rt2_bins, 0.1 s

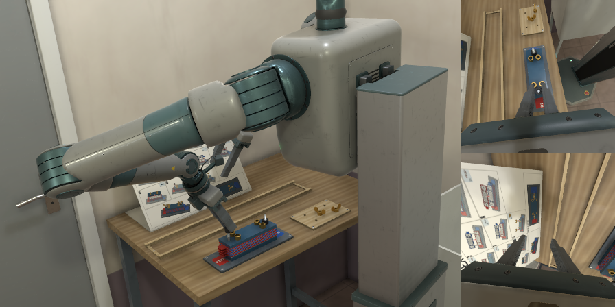R 600 -143 161, 38 27 -88, -91 30 -30, 68. L 374 61 109, -9 -46 -88, -98 20 0, 19. Base. Camera -593 990 864, 66 -66 -37, -73 -68 -9

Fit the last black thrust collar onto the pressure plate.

0 128 128 128 128 128 128 120 128 128 124 128 128 128 237 128 128 128
